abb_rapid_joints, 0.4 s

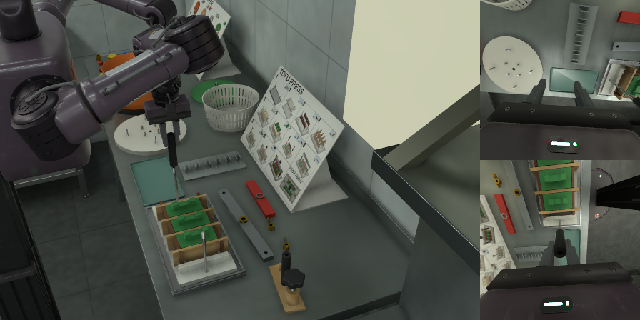R joints 110 -2 -107 104 -68 15 107, 348 81 249, 0 0 -100, -100 1 0, 21. L joints 118 68 -126 117 -76 4 -44, 410 319 232, 0 0 -100, -1 -100 0, 56. Torso joints 882. Base. Camera 124 -1076 1008, 28 77 -58, 94 -35 -2
T_ROB_R: MoveAbsJ [109.7,-2.0,-106.6,104.1,-68.3,14.7,106.8], vmax, fine, tool0;
T_ROB_R: g_MoveTo 20.8;
T_ROB_L: MoveAbsJ [118.0,67.6,-126.3,116.7,-76.0,4.4,-44.0], vmax, fine, tool0;
T_ROB_L: g_MoveTo 56.4;
Set_torso [882.0];
Set_base [0.0,0.0,0.0];

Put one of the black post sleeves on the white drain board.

T_ROB_R: MoveAbsJ [108.8,-2.2,-107.4,104.0,-67.7,13.7,106.7], vmax, fine, tool0;
T_ROB_R: g_MoveTo 9.9;
